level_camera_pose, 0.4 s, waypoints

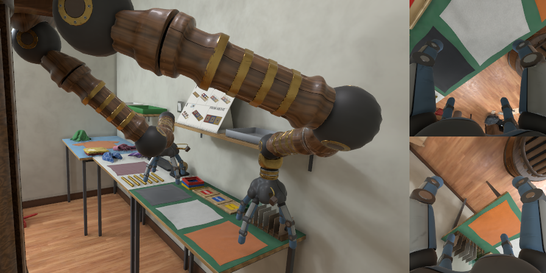R 221 455 861, 0 100 0, -65 0 76, 195, tips 0 -110 179, 109 0 179, 0 109 179, -109 0 179. L -179 447 1350, 0 100 0, 65 0 -76, 195, tips 0 110 179, 110 0 179, 0 -110 179, -110 0 179. Base. Camera 627, 1 17 98, 100 -5 0
R555614465500600500435500576195t500500500i500500500m500500500r500500500 L455612587500600500565500424195t500500500i500500500m500500500r500500500 B500500500

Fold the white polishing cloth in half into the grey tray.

R555616465500600500435500576195 L455614587500600500565500424195
